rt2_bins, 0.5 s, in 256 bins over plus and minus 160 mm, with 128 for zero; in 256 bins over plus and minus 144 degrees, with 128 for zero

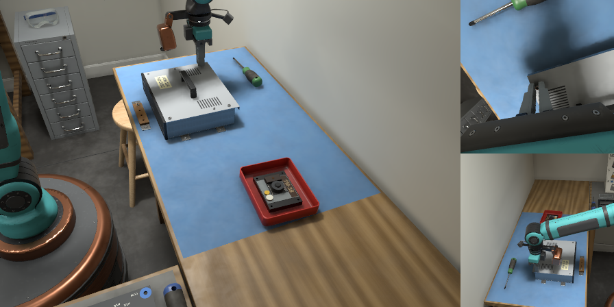R 680 -22 72, 0 0 -100, -25 -97 0, 8. Camera 195 -957 633, 40 62 -67, 85 -52 3

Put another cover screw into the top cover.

0 128 128 128 128 128 76 255
